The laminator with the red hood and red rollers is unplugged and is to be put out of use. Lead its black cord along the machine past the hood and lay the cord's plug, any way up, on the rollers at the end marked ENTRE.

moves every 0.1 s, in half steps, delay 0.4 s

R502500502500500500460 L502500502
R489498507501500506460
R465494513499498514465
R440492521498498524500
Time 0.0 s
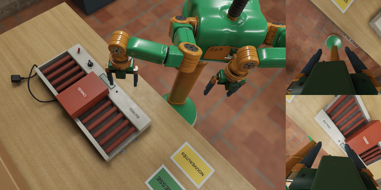C564 R488668341501600500400501505080e538617338 L579672335500600500400500506080e630609338

R420490527499496532500
R408488530499496538500
R404488529500496540500
R402486529500496540500
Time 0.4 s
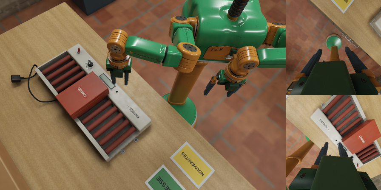C564 R481667343492600499400492504034e535617338 L579672335500600500400500506080e630609338

R402484531500496540500
R404484531500498540500
R404482531500498542500
R404482531500496542500
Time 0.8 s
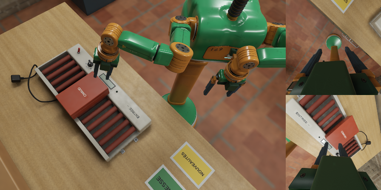C564 R463666348470595498405470502034e531618339 L579672335500600500400500506080e630609338

R404482531500496542500
R406482530498496542500
R406480530498496542500
R409480532500496540500
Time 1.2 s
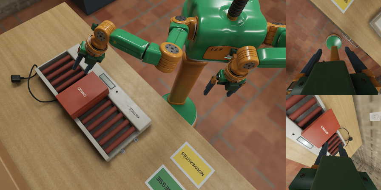C564 R440663355443582496418443499034e522620340 L579672335500600500400500506080e631609338

R409478532500498540500
R408478530500498542500
R410478530500496542500
R412478530498496540500
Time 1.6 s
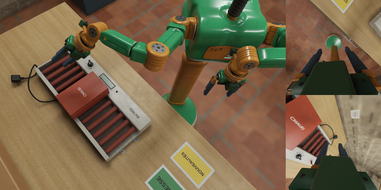C564 R420659360423563493437422498034e512624344 L579672335500600500400500506080e631609338

R414478528498496540500
R424482525499496536500
R442484521499498528500
R467488515500498518500
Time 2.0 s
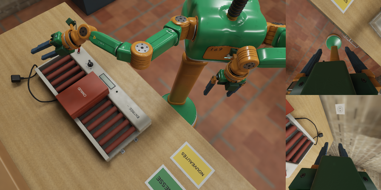C564 R402656365410542491458409497034e504630348 L579672335500600500400500506080e631610338

R491492507499498510500
hold
hold
hold
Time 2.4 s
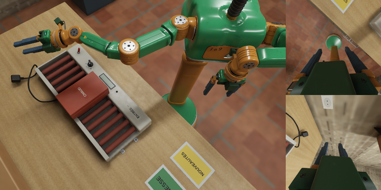C564 R387653370403522489478402498034e494639359 L579672335500600500400500506080e631610338

hold
hold
R505498506
hold
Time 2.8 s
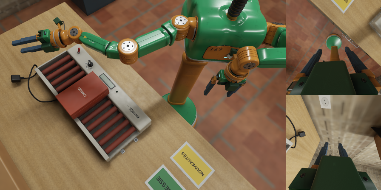C564 R386653370403519488481402498034e493641361 L579672335500600500400500506080e631610338

hold
hold
hold
R505500508504502500500
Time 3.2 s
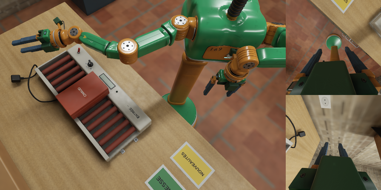C564 R386653370403519488481402498034e493641361 L579672335500600500400500506080e631610338

R506504518512506499500
R505508532524510498500
R508510547536514497500
R512506563548518496500
R515496579560522495500e502524502
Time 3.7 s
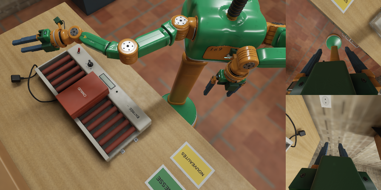C564 R386653371403520489481402496034e493641360 L579672335500600500400500506080e631610338

R518480591572526498500e502530504
R525456596584530500500e506530501
R532428589595532506500e504534504
R541398575605532511500e507540505
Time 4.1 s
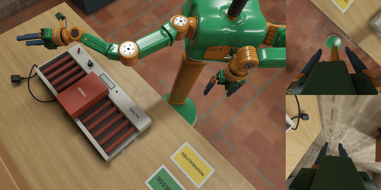C564 R388655382403523506476408470034e494643360 L579672335500600500400500506080e631610338

R546372546614530514500e507542509
R551354507624528517500e507544513
R555348459632524520500e510546517
R556358407638518520500e510548521
